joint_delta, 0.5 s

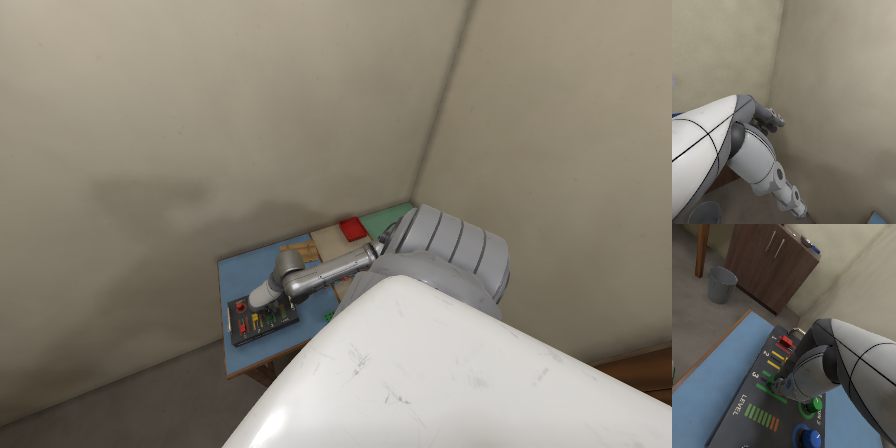R joints 6 47 -48 117 35 -45 -1, 436 -184 71, 1 1 -100, 58 82 2, 0, tips 17 39 136, 19 51 134, 7 47 76, -11 44 68. L joints -21 79 95 122 -75 98 -105, 277 419 756, 50 -55 -67, -80 -60 -11, 104, tips 9 10 133, 25 -112 135, 7 -113 135, -11 -113 131. Torso joints 907. Base. Head -58 47. Camera 90 -64 824, 36 -57 -73, -84 -54 0

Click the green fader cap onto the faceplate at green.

R500495495484501508493500t501513497i501494498m500500500r500500500 L499506498498499498503500 T499 B500500500
